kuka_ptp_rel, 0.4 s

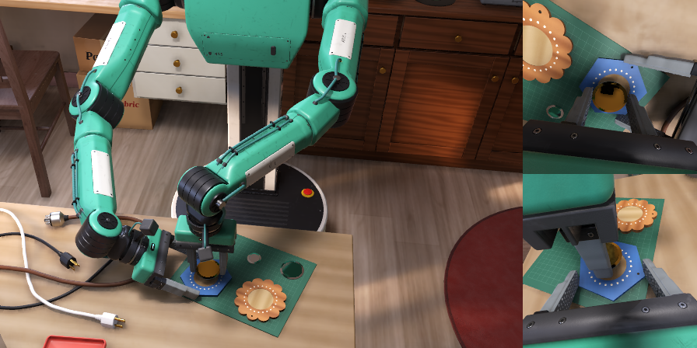R joints 65 12 -58 38 113 -75 95, 771 -27 19, -8 85 -53, 100 9 -1, 91. L joints 81 -1 -83 38 79 -88 40, 766 1 39, -2 0 -100, 1 -100 0, 49. Torso joints 551. Camera 1494 163 919, -76 -6 -65, -10 99 2

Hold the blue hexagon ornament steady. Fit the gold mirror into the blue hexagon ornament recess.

R: PTP_REL {A1 0.00, A2 0.02, A3 0.03, A4 -0.05, A5 0.02, A6 -0.03, A7 -0.05}
R: GRIP(85.1)
L: PTP_REL {A1 -0.13, A2 -1.53, A3 0.00, A4 -2.77, A5 -0.15, A6 0.48, A7 -1.21}
L: GRIP(45.3)
